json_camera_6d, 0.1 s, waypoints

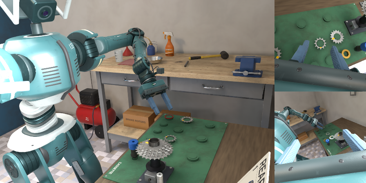R -285 -27 578, 74 -9 67, 67 26 -70, 110. L 106 72 1011, 43 85 -31, -84 25 -48, 56. Base. Camera 536, -7 -94 -33
{"right": {"position": [-0.285, -0.027, 0.578], "rotation": [0.107, -0.962, -0.249, 0.666, 0.256, -0.700], "gripper": 0.110}, "left": {"position": [0.106, 0.072, 1.011], "rotation": [0.332, -0.467, -0.820, -0.842, 0.245, -0.481], "gripper": 0.056}, "base": [0.000, 0.000, 0.000]}

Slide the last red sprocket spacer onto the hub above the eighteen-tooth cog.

{"right": {"position": [-0.285, -0.027, 0.578], "rotation": [0.108, -0.963, -0.249, 0.666, 0.256, -0.701], "gripper": 0.110}, "left": {"position": [0.124, 0.067, 1.097], "rotation": [0.394, -0.475, -0.787, -0.784, 0.273, -0.558], "gripper": 0.056}, "base": [0.000, 0.000, 0.000]}
